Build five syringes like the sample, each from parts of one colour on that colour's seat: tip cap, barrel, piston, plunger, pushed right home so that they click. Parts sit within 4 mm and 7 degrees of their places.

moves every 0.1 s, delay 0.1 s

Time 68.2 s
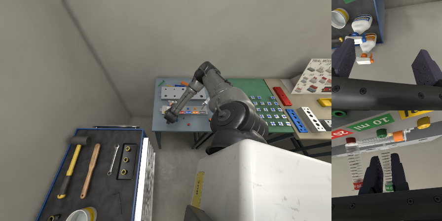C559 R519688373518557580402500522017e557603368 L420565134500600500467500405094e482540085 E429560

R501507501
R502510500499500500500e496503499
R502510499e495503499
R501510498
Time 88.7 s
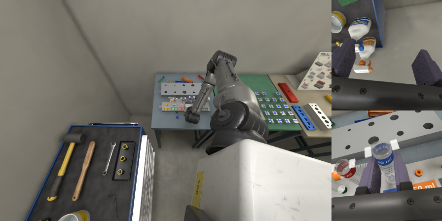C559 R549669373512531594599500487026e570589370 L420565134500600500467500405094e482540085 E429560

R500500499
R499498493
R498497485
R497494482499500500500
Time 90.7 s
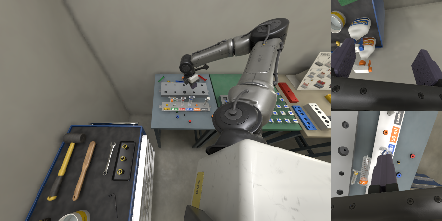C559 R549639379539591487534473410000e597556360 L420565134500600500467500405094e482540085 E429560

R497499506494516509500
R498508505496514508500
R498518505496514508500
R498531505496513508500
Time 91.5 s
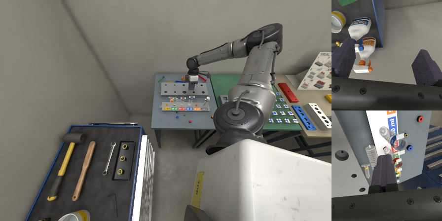C559 R547655384503593463501463407000e596561362 L420565134500600500467500405094e482540085 E429560

R500550501500502501500
R500538500
R500524500
R500511501
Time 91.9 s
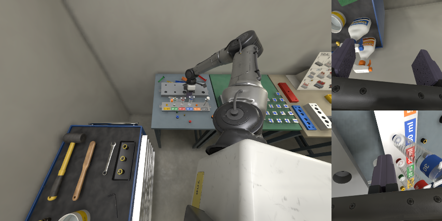C559 R547676385500593462498462407000e585569368 L420565134500600500467500405094e482540085 E429560

R501503500
hold
R500500500
hold
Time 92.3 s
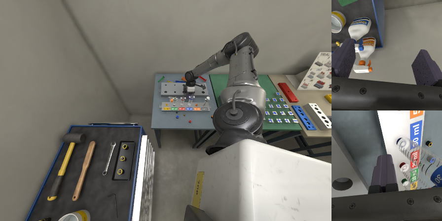C559 R547679385500593463498463407000e583571368 L420565134500600500467500405094e482540085 E429560

R500505500
R500511500
R499515500
R500517500
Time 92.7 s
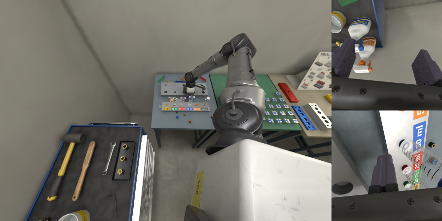C559 R547682385500593463498463407000e581572369 L420565134500600500467500405094e482540085 E429560

R500516500
R500513500
R500509500
R501505500
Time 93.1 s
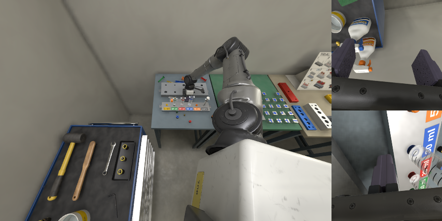C559 R547688385500593463498463407000e577576370 L420565134500600500467500405094e482540085 E429560

R501503500
R499501500
R493500500
R488499500
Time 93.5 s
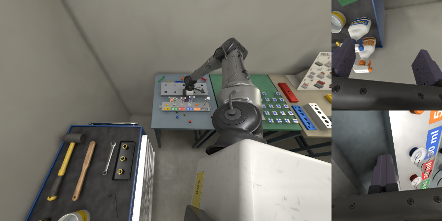C559 R547690385500593463498463407000e576577371 L420565134500600500467500405094e482540085 E429560

R484500501
R483500501
R481500500
R481500500
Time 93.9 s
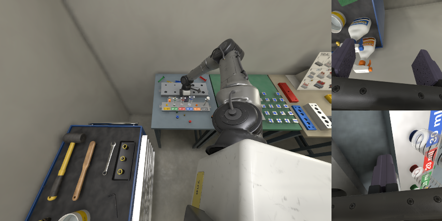C559 R540689385500593463498463407000e573578371 L420565134500600500467500405094e482540085 E429560

R481500500
R482500500
R481500500
R482500500
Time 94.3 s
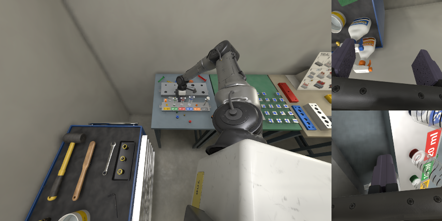C559 R532689385500593463498463407000e569580372 L420565134500600500467500405094e482540085 E429560

R482500500
R482500500e488503502
R483500501e487502502
R485500501
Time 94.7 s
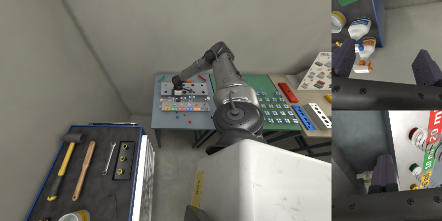C559 R524689385500593463498463407000e565582372 L420565134500600500467500405094e482540085 E429560

R493500500
hold
R500500500
hold
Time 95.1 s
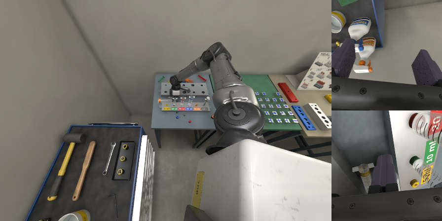C559 R521689385500593463498463407000e562583373 L420565134500600500467500405094e482540085 E429560

hold
R501500500
R502499500
R502493500
R500485500
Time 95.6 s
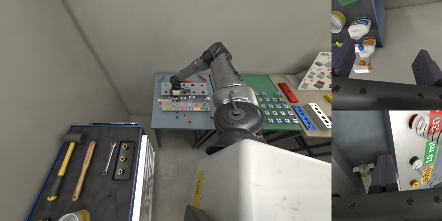C559 R522689385500593463498463407000e563582373 L420565134500600500467500405094e482540085 E429560

R500477500
R499474500
R491480501501498495500
R481489502502496488540
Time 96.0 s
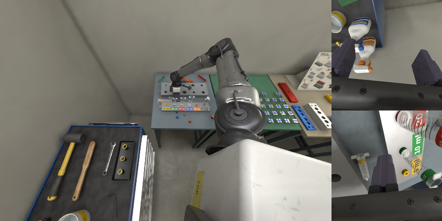C559 R521679385501593463498463407000e568578372 L420565134500600500467500405094e482540085 E429560

R466496503503493481500
R458500505505491475500
R455502506505491472500e420519497
R457503505505492473500e418520489
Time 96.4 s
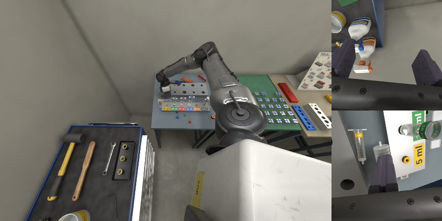C559 R507678387532590470498469405000e552583374 L420565134500600500467500405094e482540085 E429560

R467503504505494480500e437517486
R481506501503496488500
R493505501501498494500
hold
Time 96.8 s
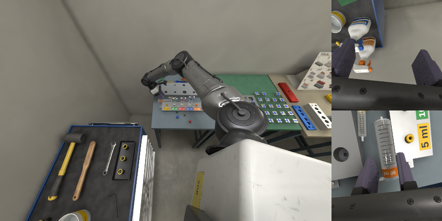C559 R495680388556579477498474403037e525590369 L420565134500600500467500405094e482540085 E429560

R499500500
R500500500
R500501500
R500506499
R500512497
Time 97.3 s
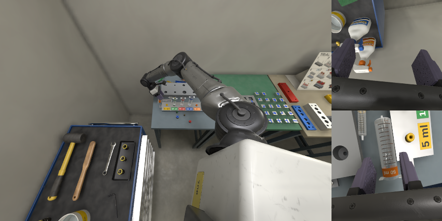C559 R494680388557579478498474403040e523591368 L420565134500600500467500405094e482540085 E429560

R500517495
R500518494
R500513496
R500507498
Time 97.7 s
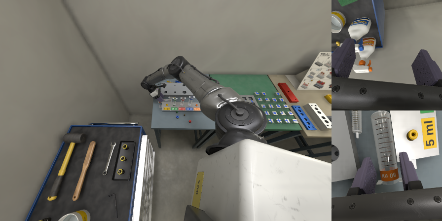C559 R494686387557579478498474403040e521596366 L420565134500600500467500405094e482540085 E429560

R500503500
hold
hold
R500500500500500500482
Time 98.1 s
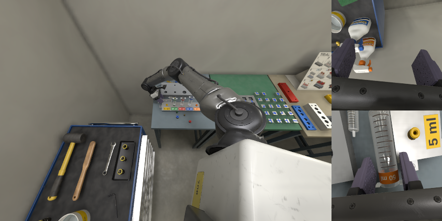C559 R494688386557579478498474403040e520597366 L420565134500600500467500405094e482540085 E429560

hold
hold
hold
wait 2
R500499500
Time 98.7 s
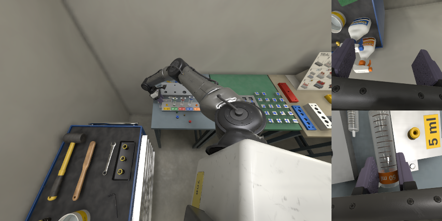C559 R494688386557579478498474403031e520597366 L420565134500600500467500405094e482540085 E429560

R500492500
R500483500
R501471500500501500500
R501462500500502501500e519472512
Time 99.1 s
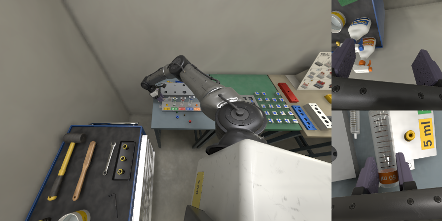C559 R494683386557579478498474403031e522594367 L420565134500600500467500405094e482540085 E429560

R502466500500502501500e517475510
R502478499500502501500
R502490499
hold
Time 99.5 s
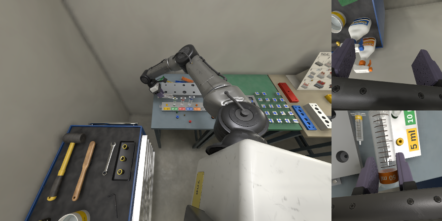C559 R495671386555580477496475403031e529584371 L420565134500600500467500405094e482540085 E429560

hold
hold
hold
L500498500
Re498498499 L500496500e500495500
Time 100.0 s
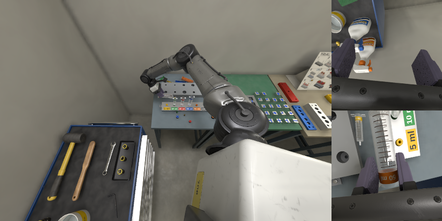C559 R495670386555580476496475403031e530584371 L420565134500600500467500405094e482540085 E429560

Re496496498 L500493500e500493500
Re495496498 L500491500e500491500
R500501500e495496497 L500489500e500489500
Re494495497 L500486500e500486500
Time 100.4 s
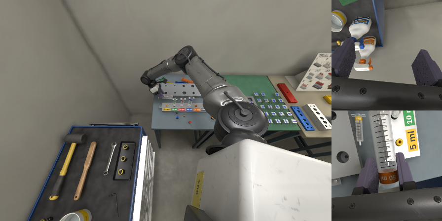C559 R495674386555580476496474403031e529586371 L420565134500600500467500405094e482540085 E429560

Re492494496 L500484500e500484500
R500501500e492494495 L500483500e500482500
Re491494494 L500481500e500481500
Re491494494 L500480500e500480500
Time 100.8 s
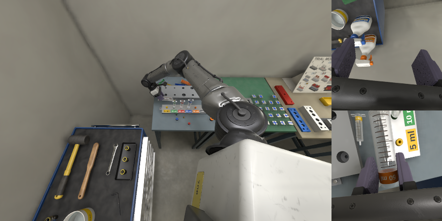C559 R495681386555580476495474403031e526591369 L420565134500600500467500405094e482541085 E429560

Re491494494 L500479500e500479500
Re492495493 L500479500e500479500
Re491496492 L500478500e500479500
Re491496491 L500478500e500479500
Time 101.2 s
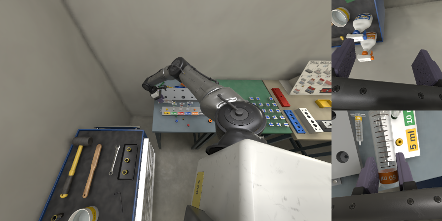C559 R495690386555580476495474403031e522597366 L420564134500600500467500405094e482540086 E429560

Re491496491 L500479500e500479500
Re492497490 L500480500e500480500
Re492498489 L500482500e500481500
R500499500e491499488 L500483500e500483499
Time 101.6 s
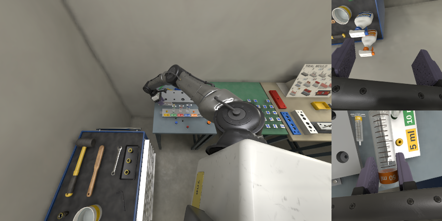C559 R495698386555580476495474403031e518604362 L420563134500600500467500405094e483540086 E429560

Re491500486 L500485500e499484499
Re491502485 L500487500e499486499
Re492503487 L500489500e499489499
Re495502491 L500491500e500492500
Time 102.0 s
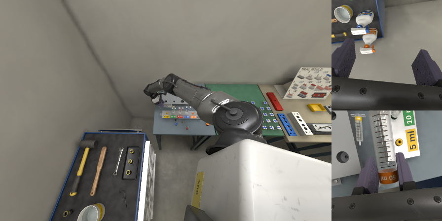C559 R495706386555580476495474403031e514613356 L420565134500600500467500405094e482540085 E429560

R499499500e497501494 L500494500e500494500
Re499500497 L500497500
hold
hold
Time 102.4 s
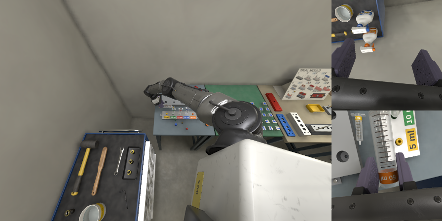C559 R495708386555580476496475403031e512616353 L420565134500600500467500405094e482540085 E429560

hold
R501498500
R502492500500501501500
R504484500501502503500
R507474500501506505500
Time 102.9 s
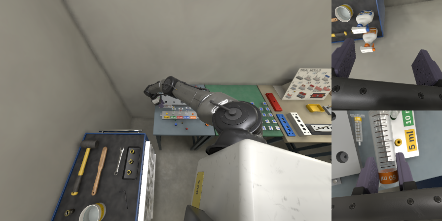C559 R495707385554580476495475403031e514613356 L420565134500600500467500405094e482540085 E429560

R511468497501510507500
R515469495503513510500e548457529
R519474493504516513500e554460523
R523480492505520515500
